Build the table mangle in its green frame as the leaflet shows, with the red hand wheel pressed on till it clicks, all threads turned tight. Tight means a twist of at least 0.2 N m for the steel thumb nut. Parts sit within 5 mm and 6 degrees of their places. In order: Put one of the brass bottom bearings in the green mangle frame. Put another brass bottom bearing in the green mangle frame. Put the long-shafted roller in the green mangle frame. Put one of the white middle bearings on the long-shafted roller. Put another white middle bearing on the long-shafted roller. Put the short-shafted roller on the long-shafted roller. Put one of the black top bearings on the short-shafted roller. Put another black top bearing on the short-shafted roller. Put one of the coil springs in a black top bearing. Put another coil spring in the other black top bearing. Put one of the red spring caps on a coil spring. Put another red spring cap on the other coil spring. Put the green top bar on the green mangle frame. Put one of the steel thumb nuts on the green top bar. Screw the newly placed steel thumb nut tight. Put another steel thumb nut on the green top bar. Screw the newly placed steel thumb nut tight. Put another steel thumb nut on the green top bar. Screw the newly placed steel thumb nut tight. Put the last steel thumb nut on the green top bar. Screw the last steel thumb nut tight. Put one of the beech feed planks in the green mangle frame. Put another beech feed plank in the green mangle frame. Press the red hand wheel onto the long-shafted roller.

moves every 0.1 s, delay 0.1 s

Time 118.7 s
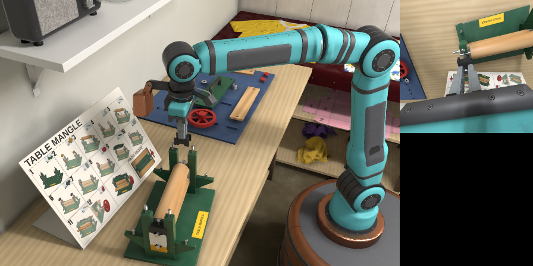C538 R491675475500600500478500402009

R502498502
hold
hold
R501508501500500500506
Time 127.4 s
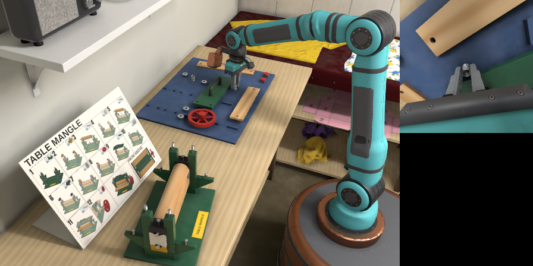C538 R543728631500600500437500423018

R501474492
R501476483500499500500
R500478467500498500500
R499478453
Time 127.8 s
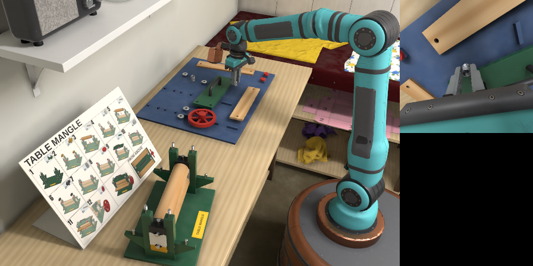C538 R543721629500600500437500423018

R497478442500497500500
R497479437
R495482435499497500500
R494482434499497501500
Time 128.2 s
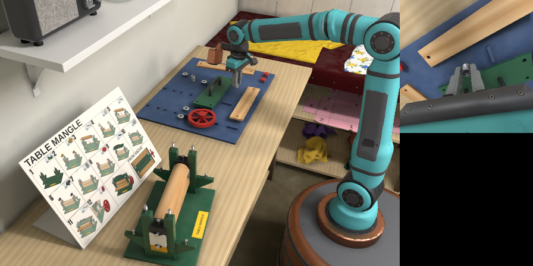C538 R543714611500600500439500420018

R492483433499496501500
R492483433499496500500
R491484433499496500500
R490485434499496500500
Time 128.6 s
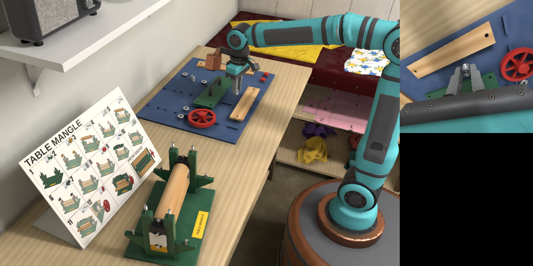C538 R540707584500600500443500418018

R489485434499496500500
R488486434499496500500
R486486434500496500500
R486486435499496501500
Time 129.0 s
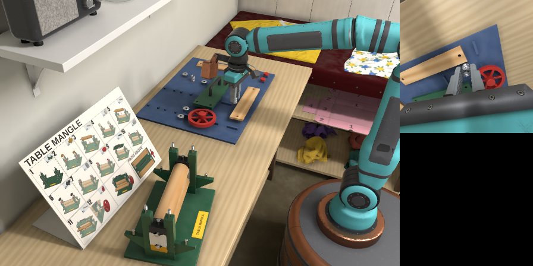C538 R536703564500600500447500415018

R485486435499496501500
R485486435499495501500
R483487435499495500500
R482487435499495500500
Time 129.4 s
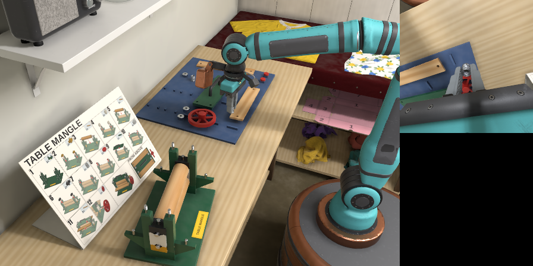C538 R530698538500600500452500412018

R481487435499496500500
R481487435499496500500
R480487435499496500500
R479488436499495500500
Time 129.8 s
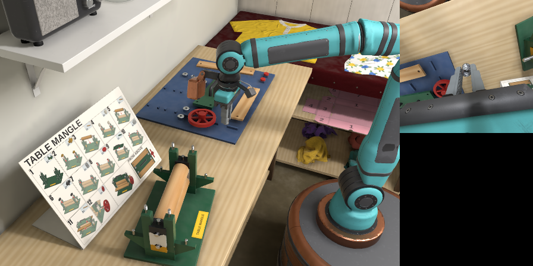C538 R525694518500600500457500410018

R478488436499495500500
R478488437499495500500
R477489437499496500500
R476489437499496500500
